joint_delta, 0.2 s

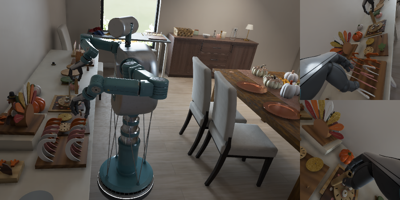R joints 100 27 -91 134 58 -100 107, 393 -68 260, 0 1 -100, 100 -5 0, 16, tips 15 29 124, 25 60 126, 6 61 125. L joints 85 115 -76 121 116 -59 -34, 320 450 283, 0 0 -100, -82 57 -1, 42, tips 15 -18 124, 24 -76 126, 7 -75 125. Torso joints 326. Base. Camera 227 1535 907, -20 -88 -43, -98 17 11

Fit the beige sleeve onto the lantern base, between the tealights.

R539611540495552526398485t501513497i499493498m500495498 L500501502500500498501501t500501500i500500500m500500500 T499
